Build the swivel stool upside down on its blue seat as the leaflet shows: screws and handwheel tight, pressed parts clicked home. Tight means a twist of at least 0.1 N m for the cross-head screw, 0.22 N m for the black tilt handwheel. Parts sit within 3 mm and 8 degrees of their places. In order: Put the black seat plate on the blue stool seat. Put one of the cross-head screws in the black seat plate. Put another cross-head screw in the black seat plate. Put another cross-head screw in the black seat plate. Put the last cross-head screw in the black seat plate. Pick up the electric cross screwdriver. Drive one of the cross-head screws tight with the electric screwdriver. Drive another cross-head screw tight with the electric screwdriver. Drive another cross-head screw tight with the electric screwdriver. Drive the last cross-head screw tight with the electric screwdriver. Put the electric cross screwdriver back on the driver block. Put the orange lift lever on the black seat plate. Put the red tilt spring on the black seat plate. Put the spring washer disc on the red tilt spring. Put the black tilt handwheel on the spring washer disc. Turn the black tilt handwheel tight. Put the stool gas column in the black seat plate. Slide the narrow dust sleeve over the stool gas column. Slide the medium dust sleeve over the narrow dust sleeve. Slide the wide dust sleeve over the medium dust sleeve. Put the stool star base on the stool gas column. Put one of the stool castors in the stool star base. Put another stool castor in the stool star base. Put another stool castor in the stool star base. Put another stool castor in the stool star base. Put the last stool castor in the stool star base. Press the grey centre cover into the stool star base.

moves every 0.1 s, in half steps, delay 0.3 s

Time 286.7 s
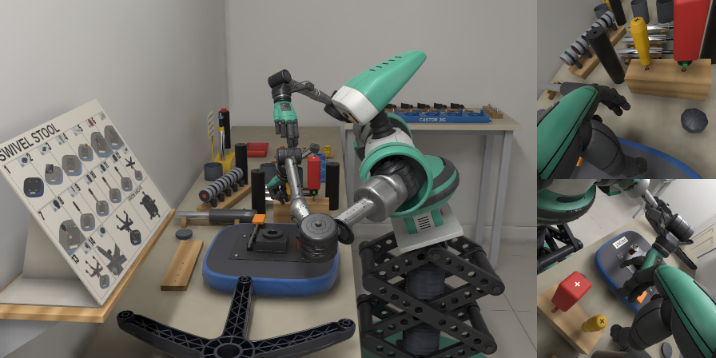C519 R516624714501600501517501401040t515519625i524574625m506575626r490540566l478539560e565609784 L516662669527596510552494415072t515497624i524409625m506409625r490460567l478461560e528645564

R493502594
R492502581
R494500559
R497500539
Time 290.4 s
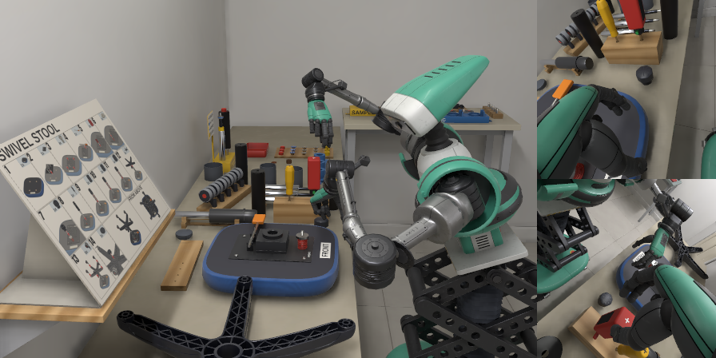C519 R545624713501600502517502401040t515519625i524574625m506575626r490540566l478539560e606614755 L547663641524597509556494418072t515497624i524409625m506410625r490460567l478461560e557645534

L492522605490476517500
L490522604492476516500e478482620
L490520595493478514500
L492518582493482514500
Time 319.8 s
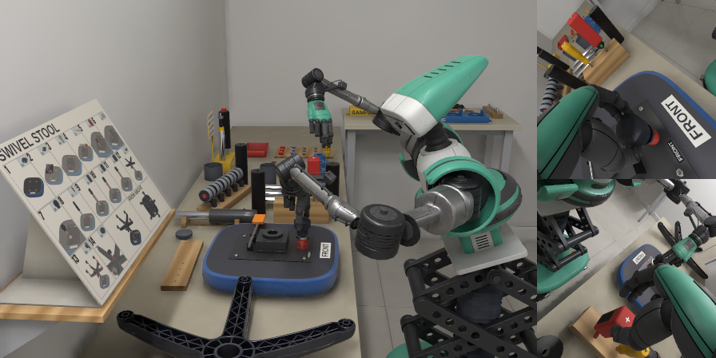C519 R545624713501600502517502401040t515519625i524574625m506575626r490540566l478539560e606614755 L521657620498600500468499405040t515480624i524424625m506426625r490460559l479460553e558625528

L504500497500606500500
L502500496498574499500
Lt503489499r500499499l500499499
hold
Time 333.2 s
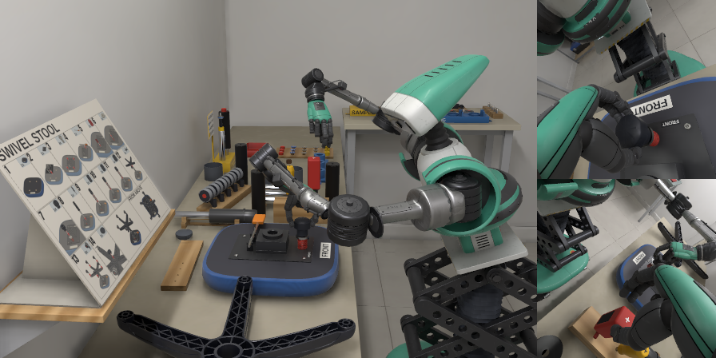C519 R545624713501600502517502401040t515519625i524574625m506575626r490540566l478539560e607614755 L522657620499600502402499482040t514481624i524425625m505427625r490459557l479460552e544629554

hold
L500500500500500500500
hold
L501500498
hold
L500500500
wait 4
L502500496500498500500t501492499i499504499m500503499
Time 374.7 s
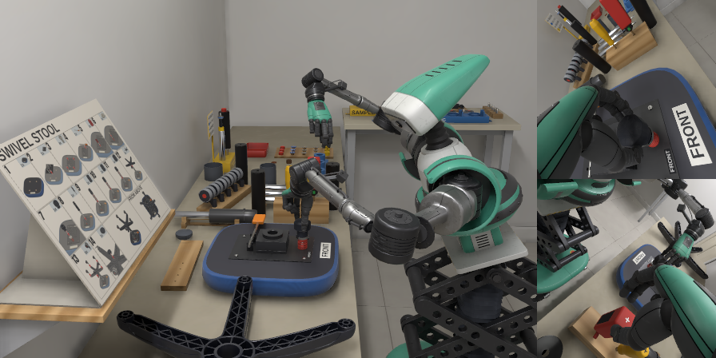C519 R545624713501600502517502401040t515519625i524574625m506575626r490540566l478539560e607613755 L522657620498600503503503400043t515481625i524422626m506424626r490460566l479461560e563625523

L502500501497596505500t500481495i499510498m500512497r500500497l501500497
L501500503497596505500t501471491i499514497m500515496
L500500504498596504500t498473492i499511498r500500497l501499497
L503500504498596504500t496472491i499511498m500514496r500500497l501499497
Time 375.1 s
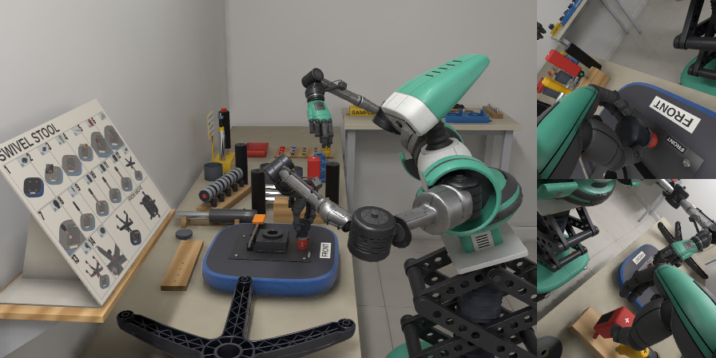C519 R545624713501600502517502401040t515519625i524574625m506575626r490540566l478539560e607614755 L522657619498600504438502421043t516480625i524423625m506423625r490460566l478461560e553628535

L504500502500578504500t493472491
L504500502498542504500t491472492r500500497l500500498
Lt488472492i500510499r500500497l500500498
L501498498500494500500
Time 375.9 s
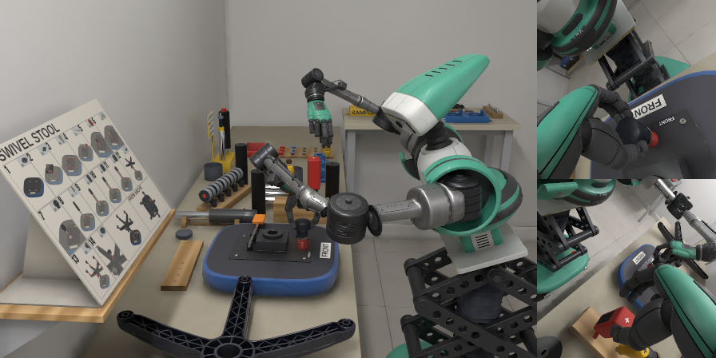C519 R545624713501600502517502401040t515519625i524574625m506575626r490540566l478539560e607614755 L522657619499600504400499495037t524478624i523427625m505426625r490460559l479460553e544628555

Lt494485497i500506499m501507498
L504494502t500499500i500501500m500501500e501488498
L504484502t501501500i500499500m500499500e502478496
L502470501t500501500i500498500m500498500e502468496
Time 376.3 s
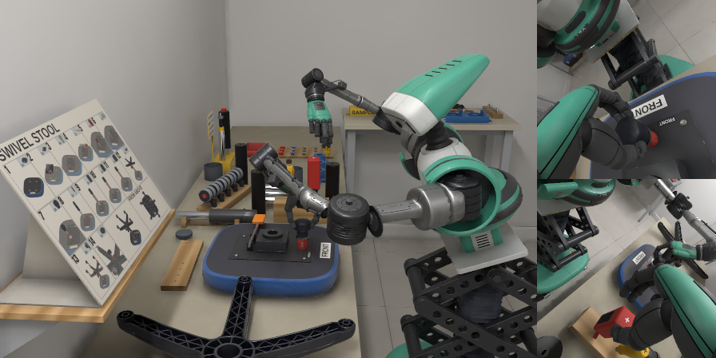C519 R545624713501600502517502401040t515519625i524574625m506575626r490540566l478539560e607614755 L522657619499600504400500493037t522478624i524427625m505426625r490459557l479459552e544628555

L502454501502500501500t499501500i500497500m500497500e500462500
L503440504500496500500t499502500i500497500m500497500e501456503
L505444509500488500500t496508500i500492500m500492500r500501502l500500503e502460501
L511462519500476500500t494513500i500487500m501488500r500501506l500501503e503476495
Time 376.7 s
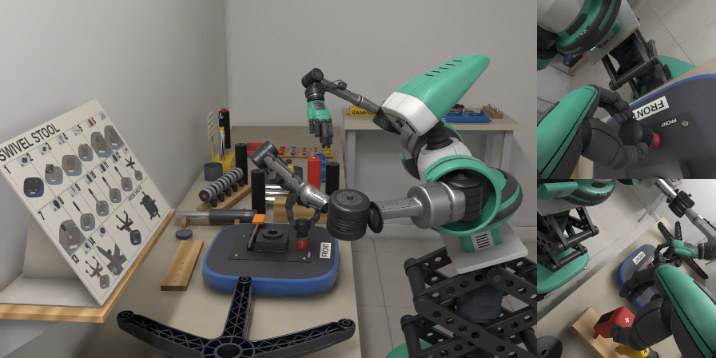C519 R545624713501600502517502401040t515519625i524574625m506575626r490540566l478539560e607613755 L522654619499600505400499494041t524481625i524426625m505425625r490459557l479459552e544624555

L516478523499468497500t494516500i500484500m501485500e503490490
L518484527499464497500t496511500i500490500m501491500l500501505e504494487
L520486527499464497500t497506500r500500502
L518484527500464500500r500500502
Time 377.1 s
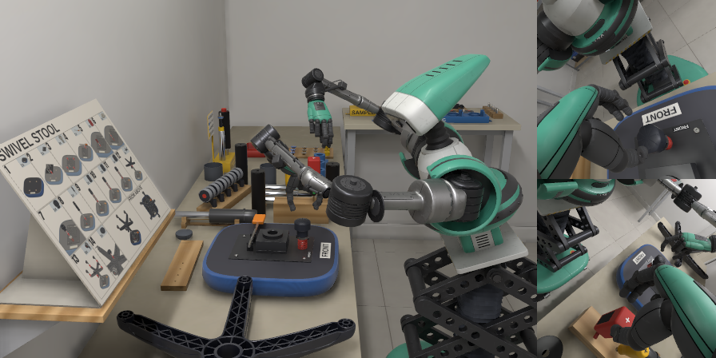C519 R545624713501600502517502401040t515519625i524574625m506575626r490540566l478539560e607614755 L523644622498600505401499485055t520487625i524417625m505417625r491460559l478460554e545617554

L518486527500464500500r500500502
L518486527501464498500l501500501
L517486526499466497500r500500502
L516486523501470498500e506488487
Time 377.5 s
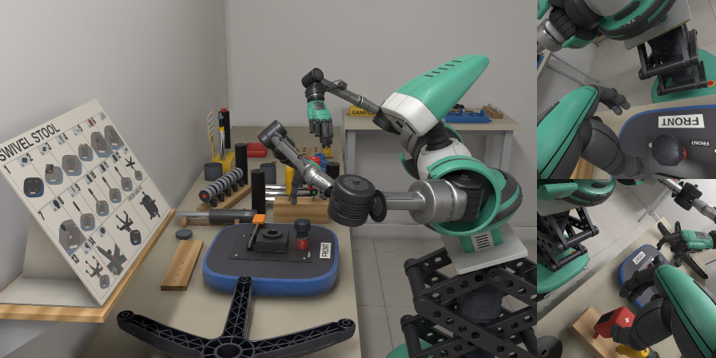C519 R545624713501600502517502401040t515519625i524574625m506575626r490540566l478539560e607614755 L527641627498600503409500459076t516499625i524408625m506408625r491460564l478461559e546616551

L513488519501476498500
L510492511500482500500
L505496507500488500500
hold
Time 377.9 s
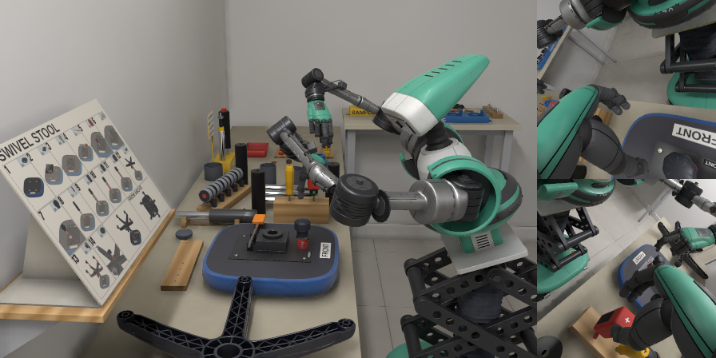C519 R545624713501600502517502401040t515519625i524574625m506575626r490540566l478539560e607614755 L531638633498600503422500438076t515499625i524408625m506408625r491460566l479461559e547614549

hold
hold
B501499500
B506494500
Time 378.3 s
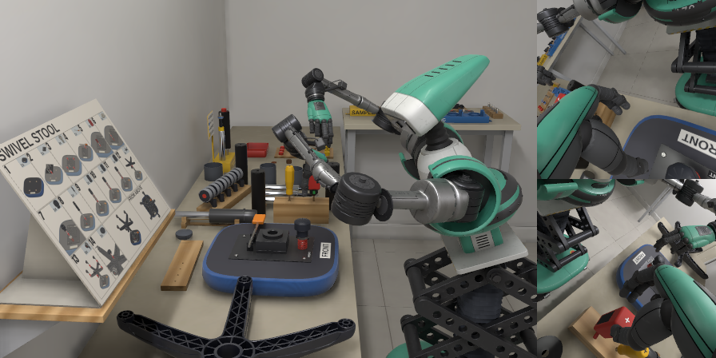C519 R545624713501600502517502401040t515519625i524574625m506575626r490540566l478539560e607614755 L532637635498600502428500430076t515499625i524408625m506408625r491460566l479461559e547613548

B512486500
B519478500
B524471500
B529466500
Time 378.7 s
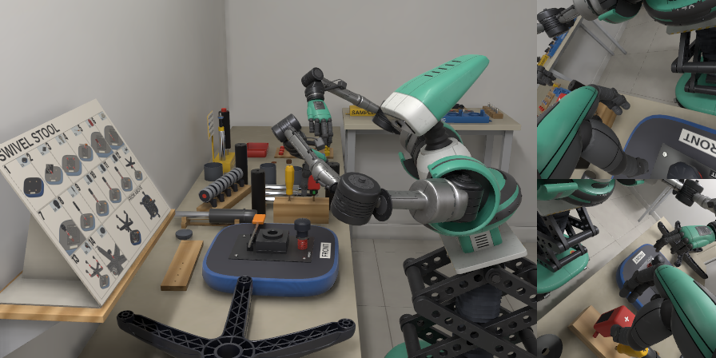C519 R544624714500600503517502401040t515519625i524574625m506575626r490540566l478539560e606614756 L532637636498600503428501430076t515499625i524408625m506408625r491460566l479461559e547613548

B532463500
B534462500
B534461501
B533462501
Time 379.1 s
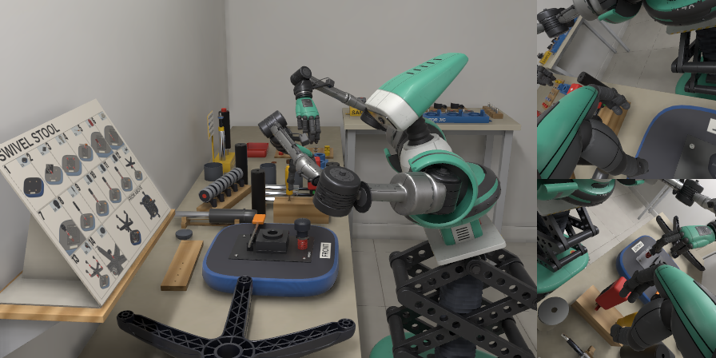C519 R534624729501600502517502401040t515519625i524574625m506575626r490540566l478539560e597614768 L522637650498600502428501431076t515499625i524408625m506408625r491460566l479461559e538613561

B530465500
L503498499 B526470499
B521476500
B515482500
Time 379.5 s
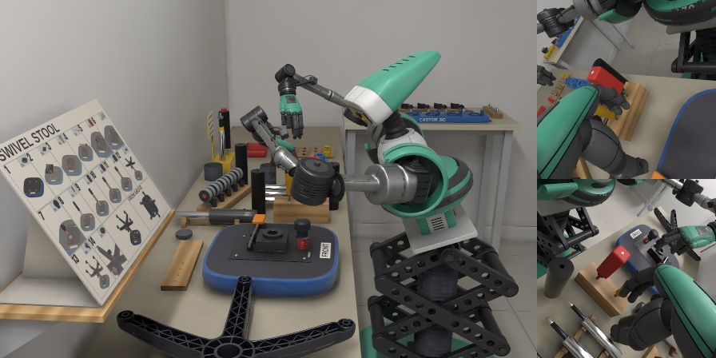C519 R521624747501600502517502401040t515519625i524574625m506575626r490540566l478539560e584614786 L508637668499600502428501430076t515499625i524408625m506408625r491460566l479461559e525613579

B508490500
hold
hold
hold
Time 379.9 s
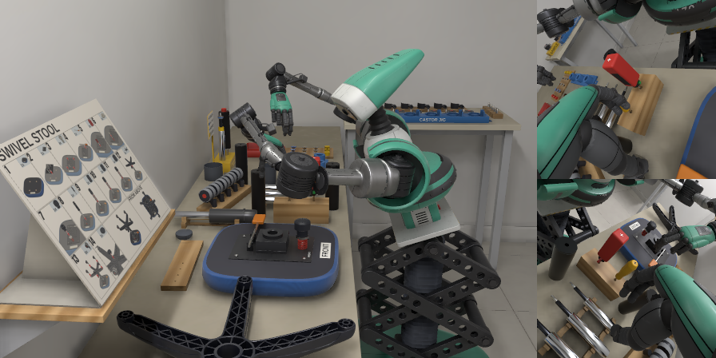C519 R513625757501600502517502401040t515519625i524574625m506575626r490540566l478539560e576614798 L501637679499600502428501430076t515499625i524408625m506408625r491460566l479461559e517613591

hold
hold
hold
hold
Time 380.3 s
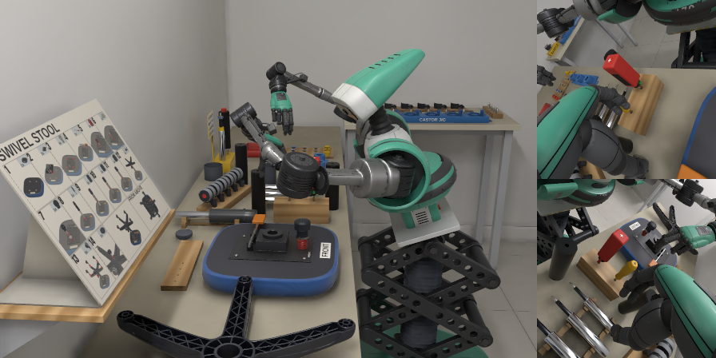C519 R514624756501600502517502401040t515519625i524574625m506575626r490540566l478539560e575614799 L502637678498600503428501430076t515499625i524408625m506408625r491460566l479461559e516613591

hold
hold
hold
L488508506500494500500
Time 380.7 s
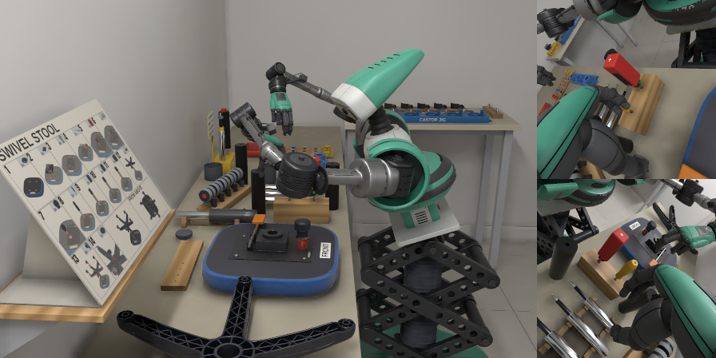C519 R514624757501600502517502401040t515519625i524574625m506575626r490540566l478539560e575614799 L501637679498600502428501430076t515499625i524408625m506408625r491460566l479461559e516613591

L476520513500486500500
L458536522498478499500
L444546529498472499500
L436554531498468499500e492512521
L433556534500464500500
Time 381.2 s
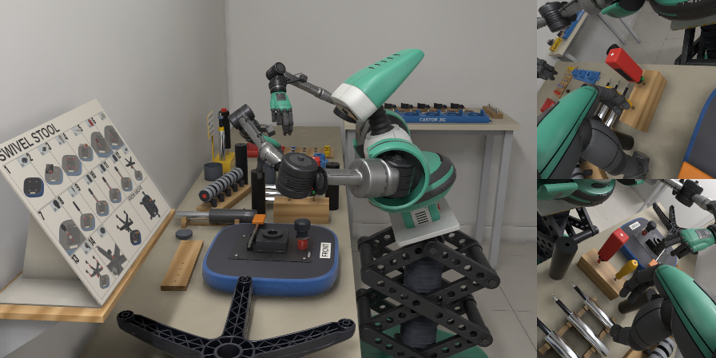C519 R514624757501600502517502401040t515519625i524574625m506575626r490540566l478539560e575614799 L499639680498600502432501427076t515499625i524408625m506408625r491460566l479461559e516614592

L432556536500464500500
L432558536500464500500
L432556536500464500500
L433556534500464500500e491512538
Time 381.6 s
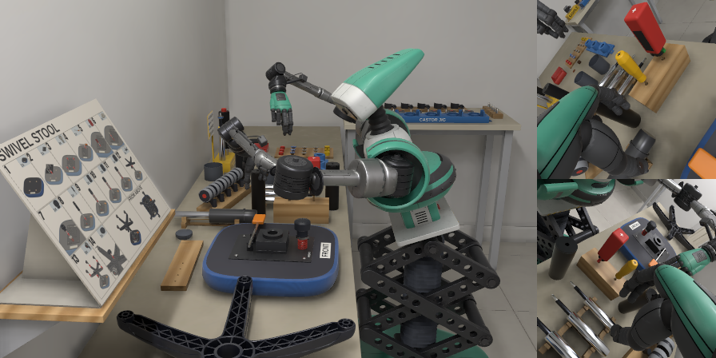C519 R513624757501600502517502401040t515519625i524574625m506575626r490540566l478539560e575613799 L486650687499600501450500413076t515499625i524408625m506408625r491460566l479461559e514617597

L439550531500468500500
L447542528499472502500
L461532521499478502500
L474520512500486500500
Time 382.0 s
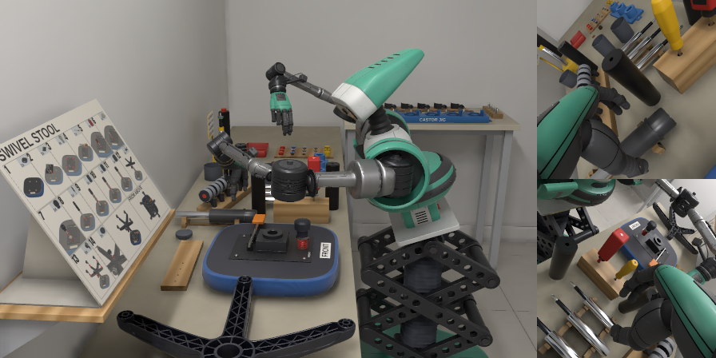C519 R513624757501600502517502401040t515519625i524574625m506575626r490540566l478539560e575614799 L471662695500600500474500403076t515499625i524408625m506408625r491460566l479461559e511621605

L487510505
hold
hold
hold
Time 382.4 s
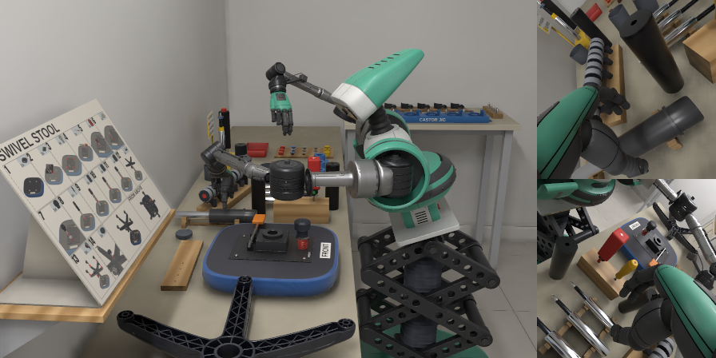C519 R513624757501600502517502401040t515519625i524574625m506575626r490540566l478539560e575614799 L462669699501600500490500400076t515499625i524408625m506408625r491460566l479461559e511623612

hold
L503514504i500503500m500503500
L505530507499500502500t500497500i500505500m500505500
L507542508i500505500m500505500
L504544506i500504500m500504500
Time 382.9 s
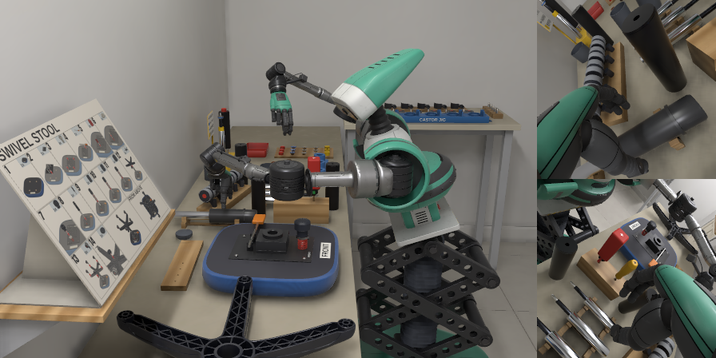C519 R513624757501600502517502401040t515519625i524574625m506575626r490540566l478539560e575614799 L462669699500600500491500400076t515499625i524408625m506408625r491460566l479461559e510624612

L505542504t500497500e499514502
L501536503
L500530500t500497500
L501524498t500501500i500501500m500501500
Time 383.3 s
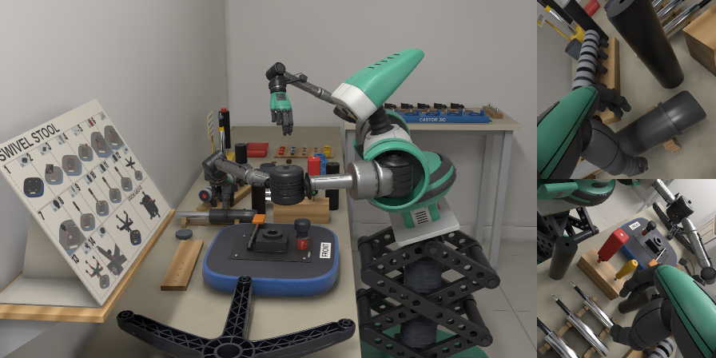C519 R513624757501600502517502401040t515519625i524574625m506575626r490540566l478539560e575614799 L462678701500600500491500400068t515496625i524413625m506413625r491460566l479461559e511628613

L503516499t500494500i500504500m500504499r499499499l500500499
Lt499500500i500501500m501500500r499500500l500501500
Lt500497500i500502500m500501500l500501500
L500500500t500501499i500498500m500498500r500500501l500500501
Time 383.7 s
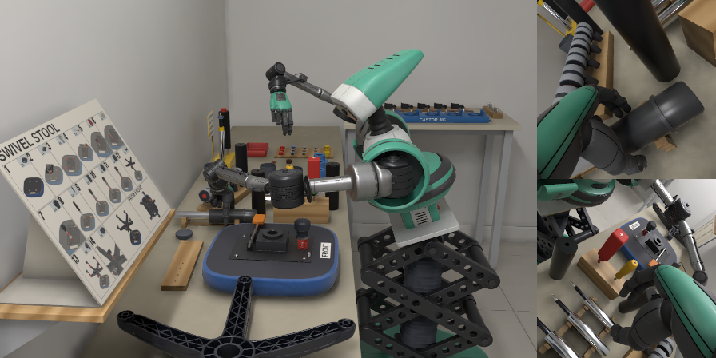C519 R513624757501600502517502401040t515519625i524574625m506575626r490540566l478539560e575614799 L463684701500600500491500400065t515494625i524414625m506414625r491460566l479461559e510630613

Lt500499499i500503500m500503500
L500502500t500497500i500505500m500505500
L500504500t500494500
Li500505500m500505500
Lt500495500i500505500m500505500
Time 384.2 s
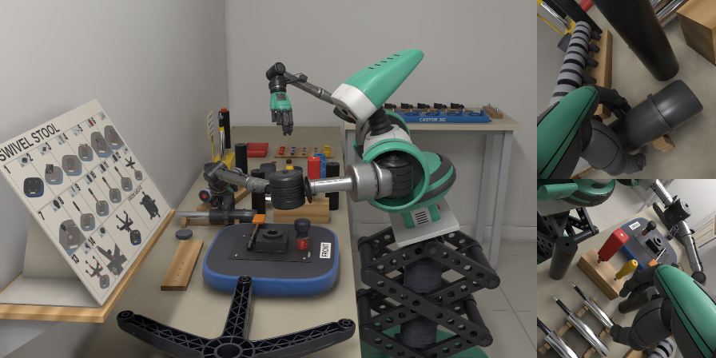C519 R514624757501600502517502401040t515519625i524574625m506575626r490540566l478539560e575614799 L463685701500600500491500400061t515492624i524416625m506415625r490460566l479461560e510631613

Lt500496500i500505500m500505500
Lt500501500i500505500m500505500
Li500505500m500505500
Li500505500m500505500
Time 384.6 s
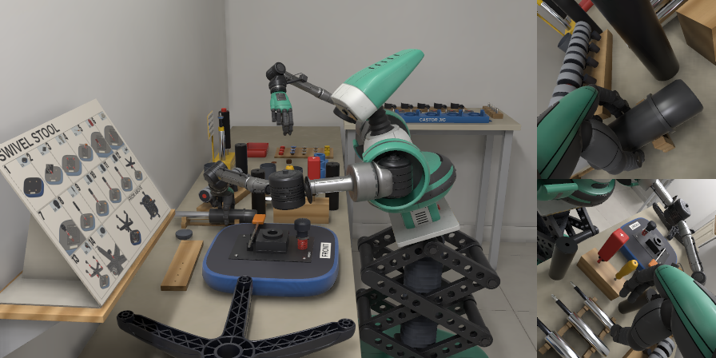C519 R514624757501600502517502401040t515519625i524574625m506575626r490540566l478539560e575614799 L463685701499600500491500400049t515487624i524423625m506422625r490460565l479461560e511631613

Li500505500m500505500
Lt500485498i499506498m500506498r500499500l500500499
Lt502469493i498513496m499512495r500499498l500500497
Lt504456487i498520494m499519492r500500497l501500497
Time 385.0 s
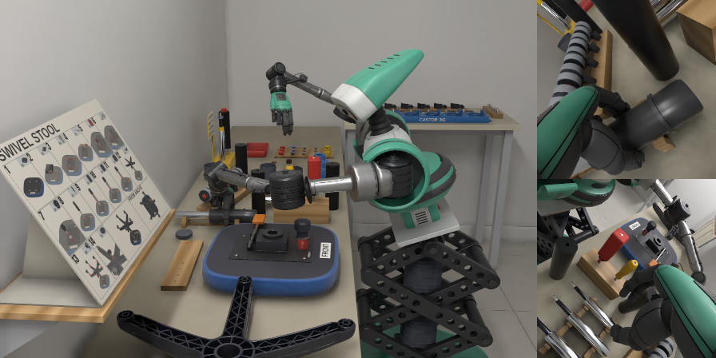C519 R514624757501600502517502401040t515519625i524574625m506575626r490540566l478539560e575614799 L463685701499600500491500400045t515488624i524428626m506428626r490460565l479461560e510631613

Lt504458487r500500497
R501500498 Lt504457486i498521494m499520493r500500497l501499497
R498500486498502499500 L501490498
R495500469496504500500 L500474500m499520492r500500497
